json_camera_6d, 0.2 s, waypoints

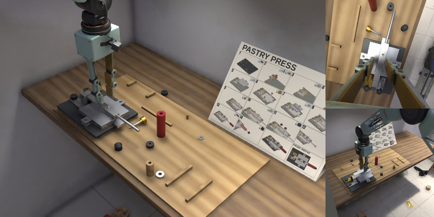R -200 -52 1273, 1 79 61, -63 47 -61, 40. Base. Camera 844, 0 -80 -60
{"arm": {"position": [-0.200, -0.052, 1.273], "rotation": [0.773, 0.383, -0.506, -0.635, 0.474, -0.610], "gripper": 0.040}, "base": [0.000, 0.000, 0.000]}

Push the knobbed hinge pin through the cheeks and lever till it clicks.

{"arm": {"position": [-0.174, -0.060, 1.261], "rotation": [0.903, 0.261, -0.342, -0.430, 0.580, -0.692], "gripper": 0.040}, "base": [0.000, 0.000, 0.000]}
